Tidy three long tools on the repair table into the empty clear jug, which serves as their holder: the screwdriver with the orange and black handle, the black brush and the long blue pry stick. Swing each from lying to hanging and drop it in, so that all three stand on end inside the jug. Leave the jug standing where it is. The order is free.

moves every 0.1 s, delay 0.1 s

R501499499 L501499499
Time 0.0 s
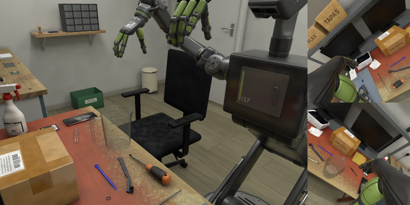C523 R480541474500600500421500439096t515488623i521606624m504606625r487607622l472604602e530533545 L522514385499600500579500561096t515512623i521394624m504394625r487393622l472396602e602494359

Rm500498500
Ri498500500m500481499r500489501l500498501
Ri496500500m500456485r500458494l502476507
Ri495500500m502445462r502437467l506446496
Rm502458456r503449447l507439468
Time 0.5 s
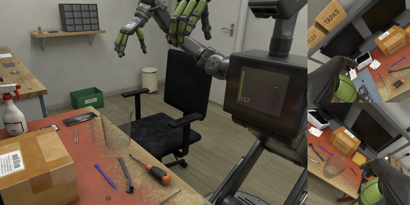C523 R480541474500600500421500439086t515488623i518605624m504573618r487578620l473590608e530533545 L522514385499600500579500561096t515512623i521394624m504394625r487393622l472396602e602494359

Ri498500500m502482469r502476456l505461455
Rr501496479l501489465
Rm500499494l500501483
Rt500501500i500499500m500500495r500501495
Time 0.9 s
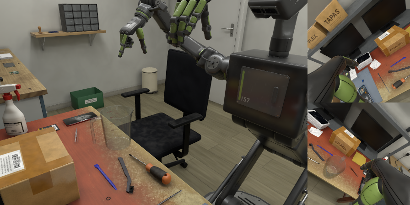C523 R480541474500600499421500439072t515488623i516605624m506544579r490539570l478539564e530533545 L522514385499600500579500561096t515512623i521394624m504394625r487393622l472396602e602494359

R502506498t500511501i500489501r500501496l501500497
R505518496t500514501i500488501
R506524494t500514499i499485495
R505524492t500511493i500486488
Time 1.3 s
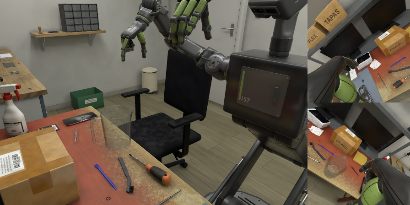C523 R481546473500600499421500439055t515499624i516594625m506544574r490540566l479539560e528537545 L522514385499600500579500561096t515512623i521394624m504394625r487393622l472396602e602494359

R504522492t500513485i500486483e488527497
R504521491t500511485i501490488e500511502
R505525487t501511489i501490494e509498506
R504536479t501510495i501490499e507495504
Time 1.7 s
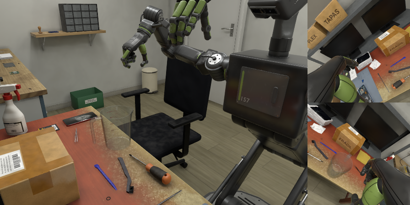C523 R483557470500600500421500439030t516515610i516576608m506544574r490540566l479539560e524548545 L522514385499600500579500561096t515512623i521394624m504394625r487393622l472396602e602494359

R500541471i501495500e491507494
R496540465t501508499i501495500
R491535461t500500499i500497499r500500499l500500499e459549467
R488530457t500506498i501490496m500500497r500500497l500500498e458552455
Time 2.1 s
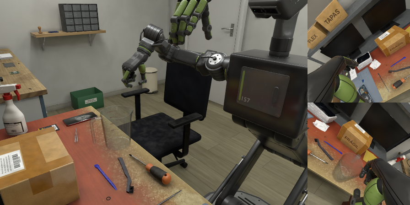C523 R482574457501600500421500439016t517525606i517568608m506544574r490540566l479539560e520553542 L522514385499600500579501561096t515512623i521394624m504394625r487393622l472396602e602494359

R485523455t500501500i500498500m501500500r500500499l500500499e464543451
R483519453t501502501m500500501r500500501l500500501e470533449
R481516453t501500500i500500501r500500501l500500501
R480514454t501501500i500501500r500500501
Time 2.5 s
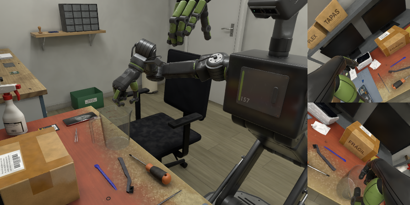C523 R475584437500600500421500438012t517527606i518565607m506543574r490540566l479539559e503573521 L522514384499600500579500561096t515512623i521394624m504394625r487393622l472396602e602494359

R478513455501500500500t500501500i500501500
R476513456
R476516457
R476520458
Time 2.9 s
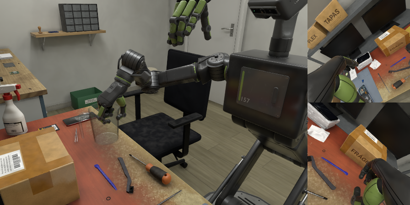C523 R465590416501600501421501438011t518528606i518565607m506544574r490540566l479539559e496579499 L522514384499600500579500561096t515512623i521394624m504394625r487393622l472396602e602494359

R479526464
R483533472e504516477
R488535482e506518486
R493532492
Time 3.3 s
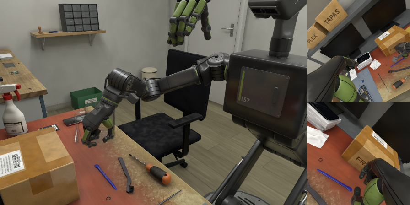C523 R456603401501600501421501438011t517528606i518565607m506544574r490540566l479539559e496584484 L522514384499600500579500561096t515512623i521394624m504394625r487393622l472396602e602494359

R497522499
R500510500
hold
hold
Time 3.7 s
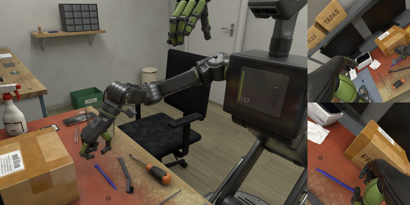C523 R455611400500600500421500438011t517528606i518565607m506544574r490540566l479539559e497589483 L522514385499600500579500561096t515512623i521394624m504394625r487393622l472396602e602494359

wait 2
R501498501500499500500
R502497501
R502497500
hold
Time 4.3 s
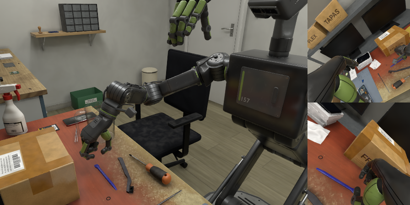C523 R455611400500600500422500438011t517528606i518565607m506544574r490540566l479539559e497589484 L522514384499600500579500561096t515512623i521394624m504394625r487393622l472396602e602494359

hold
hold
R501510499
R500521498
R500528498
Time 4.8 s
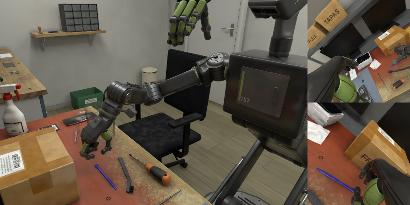C523 R455612400500600500422500438011t517528606i518565607m506544574r490540566l479539559e498589484 L522514384499600500579500561096t515512623i521394624m504394625r487393622l472396602e602494359

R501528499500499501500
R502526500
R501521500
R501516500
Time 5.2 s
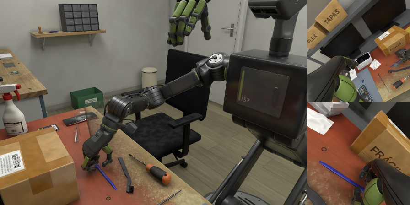C523 R455625399500600500422500437011t517528606i518565607m506544574r490540566l479539559e500594485 L522514384499600500579500561096t515512623i521394624m504394625r487393622l472396602e602494359

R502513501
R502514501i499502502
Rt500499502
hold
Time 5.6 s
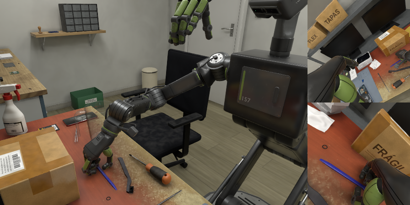C523 R454626399499600498422498437010t517529605i518565606m506544574r490540566l479539559e501596485 L522514385499600500579501561096t515512623i521394624m504394625r487393622l472396602e602494359

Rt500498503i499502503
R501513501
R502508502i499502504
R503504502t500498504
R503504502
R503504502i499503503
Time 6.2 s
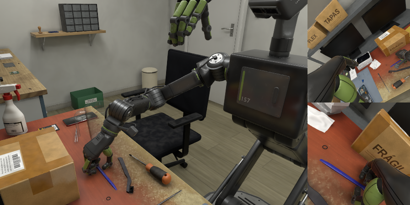C523 R454626399499600499422499437010t517529607i518565608m506544574r490540566l479539559e501596485 L522514384499600500579500561096t515512623i521394624m504394625r487393622l472396602e602494359

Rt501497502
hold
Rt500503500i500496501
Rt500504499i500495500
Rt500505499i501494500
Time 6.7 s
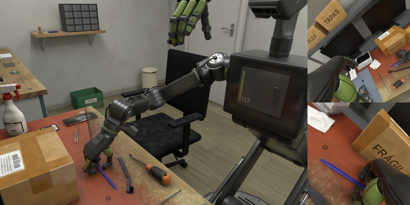C523 R455626399499600499422499437010t517529607i517565608m506544574r490540566l479539559e501595485 L522514384499600500579500561096t515512623i521394624m504394625r487393622l472396602e602494359

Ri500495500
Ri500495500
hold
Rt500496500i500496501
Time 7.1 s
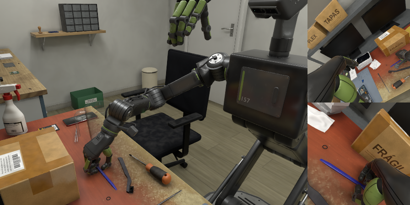C523 R455626399499600499422499437002t517534606i518559607m506543574r490540566l479539559e501595485 L522514384499600500579500561096t515512623i521394624m504394625r487393622l472396602e602494359

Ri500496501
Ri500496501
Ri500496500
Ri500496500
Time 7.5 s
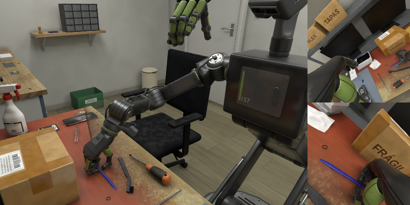C523 R454626399499600499422498437004t517531606i519556607m506543574r490540566l479539559e501595485 L522514384499600500579500561096t515512623i521394624m504394625r487393622l472396602e602494359

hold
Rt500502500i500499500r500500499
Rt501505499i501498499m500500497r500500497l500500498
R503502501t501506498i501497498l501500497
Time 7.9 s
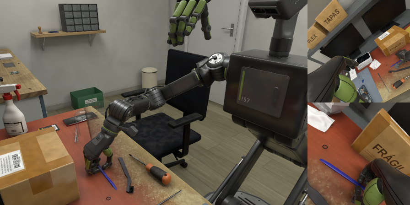C523 R455626399499600499422499437002t517531606i519553607m506543574r490540566l479539559e501596485 L522514385499600500579500561096t515512623i521394624m504394625r487393622l472396602e602494359

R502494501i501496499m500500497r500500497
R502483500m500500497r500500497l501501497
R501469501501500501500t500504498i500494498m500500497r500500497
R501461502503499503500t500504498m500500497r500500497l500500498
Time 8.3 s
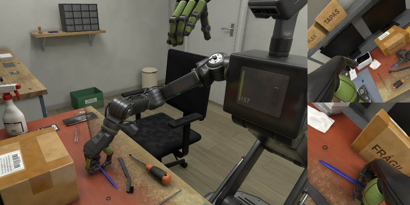C523 R455623400500600500422500437000t518535606i520553608m506543570r490540562l479539556e500594485 L521514384499600500579500561096t515512623i521394624m504394625r487393622l472396602e602494359

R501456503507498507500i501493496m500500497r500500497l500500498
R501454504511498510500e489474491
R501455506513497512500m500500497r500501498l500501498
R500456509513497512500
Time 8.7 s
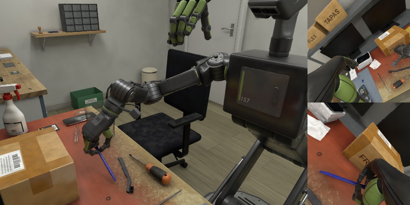C523 R455606401490599509424498435000t518535606i519553608m506544567r490540559l479540553e496586482 L522514385499600500579500561096t515512623i521394624m504394625r487393622l472396602e602494359

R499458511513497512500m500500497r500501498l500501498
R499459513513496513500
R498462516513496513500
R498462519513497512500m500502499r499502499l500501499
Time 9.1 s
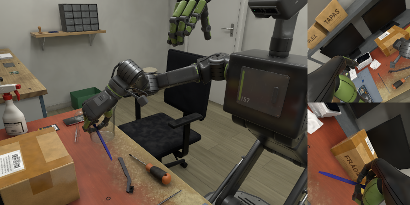C523 R453588407470591527428497431000t518535606i520553608m506544564r490541557l478541551e493576480 L522514384499600500579500561096t515512623i521394624m504394625r487393622l472396602e602494359

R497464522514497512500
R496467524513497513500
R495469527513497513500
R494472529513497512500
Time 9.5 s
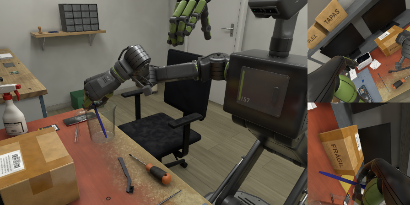C523 R450572417452577542432497427000t518535606i520553608m506545563r490542556l478542550e491567483 L522514384499600500579500561096t515512623i521394624m504394625r487393622l472396602e602494359

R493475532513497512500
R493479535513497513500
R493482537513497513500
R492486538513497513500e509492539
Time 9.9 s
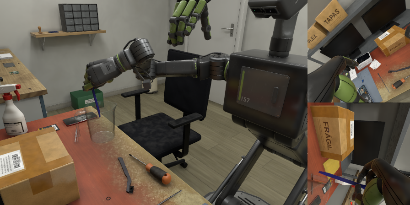C523 R446561432436556553435499424000t518535606i520553608m506546563r490543556l478542550e492563494 L522514384499600500579500561096t515512623i521394624m504394625r487393622l472396602e602494359

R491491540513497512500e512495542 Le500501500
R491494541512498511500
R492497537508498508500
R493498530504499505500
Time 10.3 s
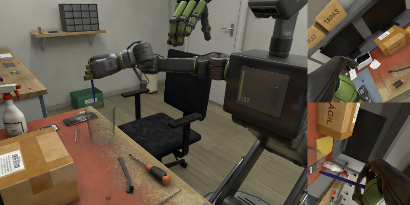C523 R441556450426533558439502421000t518535606i520553608m506546563r490543556l478542550e497561512 L522515384499600500579500561096t515512623i521394624m504394625r487393622l472396602e602494359

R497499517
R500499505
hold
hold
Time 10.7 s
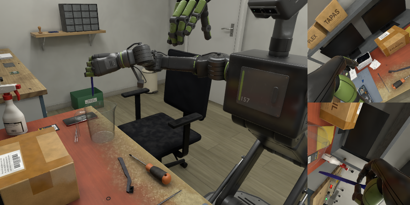C523 R439556458424528559439502421000t518535606i520553608m506546563r490543556l478542550e501561520 L522514385499600500579500561096t515512623i521394624m504394625r487393622l472396602e602494359

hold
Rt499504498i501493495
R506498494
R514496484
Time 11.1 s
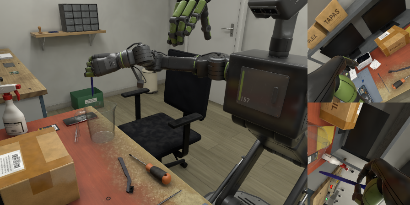C523 R439556458424528559439502421000t518534607i520553608m506546563r490543556l478542550e501561520 L522514385499600500579500561096t515512623i521394624m504394625r487393622l472396602e602494359

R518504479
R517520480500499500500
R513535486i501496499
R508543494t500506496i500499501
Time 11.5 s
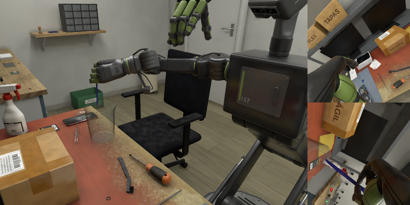C523 R446562450423528558440502420000t517534607i520548603m506546563r490543556l478542550e498563514 L522514384499600500579500561096t515512623i521394624m504394625r487393622l472396602e602494359

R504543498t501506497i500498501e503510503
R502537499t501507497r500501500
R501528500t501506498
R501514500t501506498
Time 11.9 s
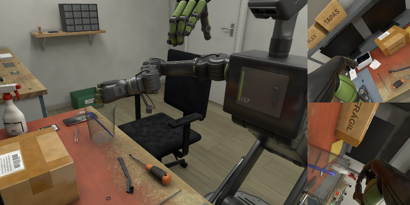C523 R447580449424528558440502420000t517537606i520548606m506546563r490543556l478542550e499568515 L522514385499600500579500561096t515512623i521394624m504394625r487393622l472396602e602495359

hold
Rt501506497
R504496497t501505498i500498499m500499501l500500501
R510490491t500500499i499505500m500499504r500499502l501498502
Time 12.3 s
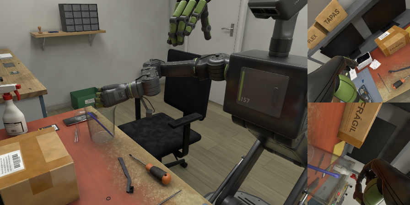C523 R447582449424528558440502420000t517538606i520549606m506546563r490543556l478542550e500569515 L522514384499600500579500561096t515512623i521394624m504394625r487393622l472396602e602494359

R516488484498501499500t500492500i498515501m500498507r500498506l501497505
R519492479494503496500t500490499i497518501m500499506l500499506
R519497477490505493500t500489501i498514501r500499504l500499504
R516501479488506491500m500500506r500500502
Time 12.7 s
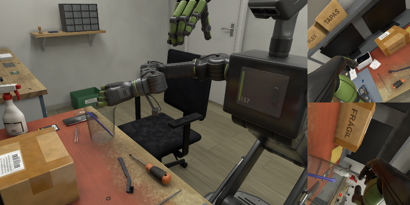C523 R453579442427535558438500422009t517530606i518564607m506543569r490541561l478540556e497570508 L522514384499600500579500561096t515512623i521394624m504394625r487393622l472396602e602494359

R512504482487506491500m500500505r500500502l501500502
R510506484487506491500t500499500r500500502
R510507485486507490500r500500502
R510508485486507490500r500500502l500500501
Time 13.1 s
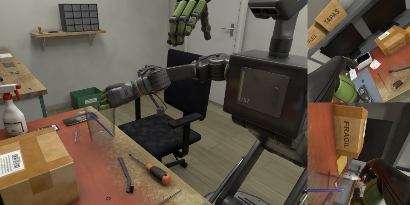C523 R459582434439556555430494428015t517526607i517568607m506543574r490541564l479540558e494573498 L522514384499600500579500561096t515512623i521394624m504394625r487393622l472396602e602494359

R509509485487506490500e499505487
R508509486487506490500r500499501l500499501
R508509486486507491500r500499501
R508511486486507491500
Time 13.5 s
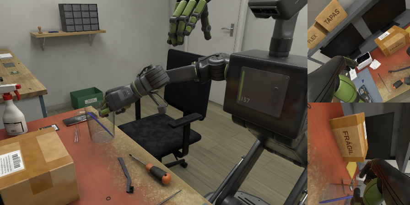C523 R463587427454575547423492437015t517526606i517568607m506543574r490541566l478539559e494576492 L522514384499600500579500561096t515512623i521394624m504394625r487393622l472396602e602494359

R507511487487506491500
R507511487486506491500
R507512488486506490500
R507513488486506490500
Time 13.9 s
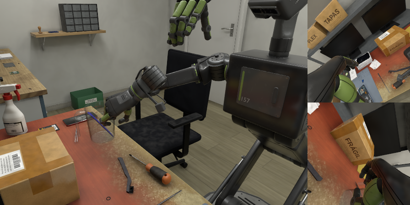C523 R466594421471590533416492447015t517526606i517568607m506543574r490540566l478539560e495581488 L522514384499600500579500561096t515512623i521394624m504394625r487393622l472396602e602494359

R507513489487506491500
R507513489487507491500
R507514489487507491500
R506514489487506491500
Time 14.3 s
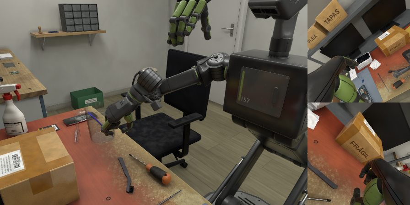C523 R470600415488598516410496457015t517526606i517568607m506543574r490540566l478539560e497587487 L522514384499600500579500561096t515512623i521394624m504394625r487393622l472396602e602494359

R506514490488505492500e505511504
R507516489491504494500
R506514491495502497500
R504507495498501499500
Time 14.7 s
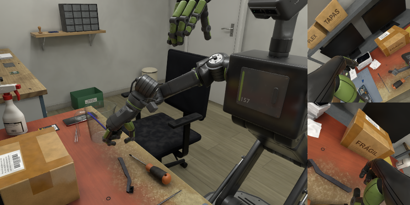C523 R472607410499600501407500464015t517526606i517568607m506543574r490540566l478539560e499593487 L522514384499600500579500561096t515512623i521394624m504394625r487393622l472396602e602495359

hold
R502498500500500500500
hold
R502502498
R504511493
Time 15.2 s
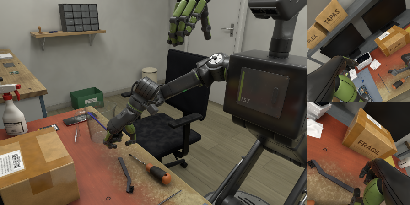C523 R473609409500600500407500464015t517526606i517568607m506543574r490540566l478539560e500594487 L522514384499600500579500561096t515512623i521394624m504394625r487393622l472396602e602495359

R506520489
R506526490
R504527494499499500500
R502525498
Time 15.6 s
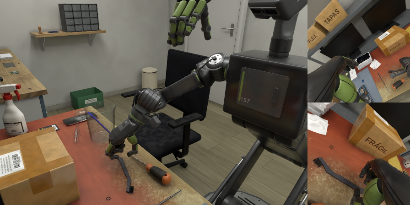C523 R475618405500600500407500464015t517526606i517568607m506543574r490540566l478539560e502598485 L522514384499600500579500561096t515512623i521394624m504394625r487393622l472396602e602495359

R502520500
R502515500
R501510500
hold
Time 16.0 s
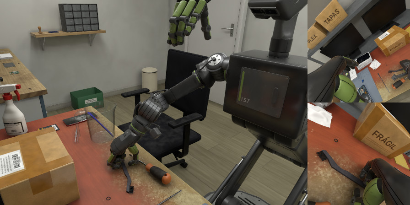C523 R475626405500600499407500463015t517526606i517568607m506543574r490540566l478539560e505602487 L522514385499600500579500561096t515512623i521394624m504394625r487393622l472396602e602495359

Ri500501501
hold
Ri500501502
Rt500505500i500496501
R501503500501500500500
Ri500496501
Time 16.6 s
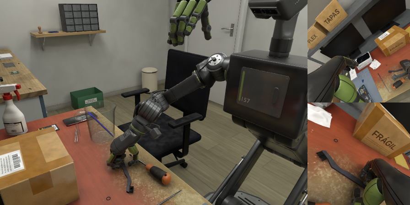C523 R475626405500600499407499463014t517526606i517567607m506543574r490540566l478539560e505602488 L522514385499600500579500561096t515512623i521394624m504394625r487393622l472396602e602495359

Ri500496501
hold
Rt500502501i500496501
Rt500502501i500496501
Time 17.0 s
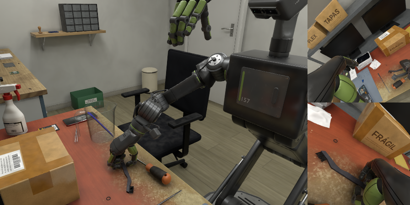C523 R474626404499600499407499463008t517531606i518563607m506543574r490540566l478539560e505602487 L522514384499600500579500561096t515512623i521394624m504394625r487393622l472396602e602495359

Rt500503500i500496501
Rt500503500i500496501
Rt501503500i501496501
Rt501503498i501496498m500500499r500500499
